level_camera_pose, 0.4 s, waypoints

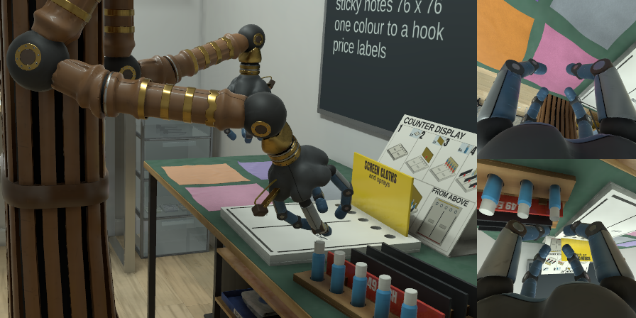R 187 404 1258, 48 78 40, -3 -44 90, 44, tips 0 -32 178, 32 0 178, 0 31 179, -32 0 178. L 40 370 1925, 0 100 0, 100 0 9, 60, tips 0 40 179, 40 0 179, 0 -40 179, -40 0 179. Base. Camera 548, 1 23 97, 100 -4 0
R547601564548578540497456590044t500500500i500500500m500500500r500500500 L510593731500600500600500509060t500500500i500500500m500500500r500500500 B500500500

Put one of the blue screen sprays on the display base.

R545602561549577542495455589044 L510593731499600500600501509060
